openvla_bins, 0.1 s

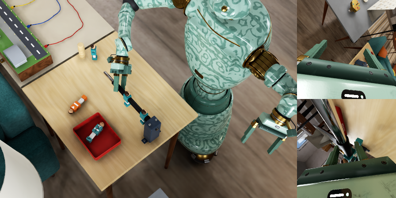R -137 -47 1807, -10 99 11, 50 -4 86, 46. L 400 169 1409, -46 78 43, -89 -38 -27, 110. Base. Camera 1688, 5 -49 -87

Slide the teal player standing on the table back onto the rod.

129 118 127 132 125 130 117 128 128 128 128 128 128 255 128 128 128
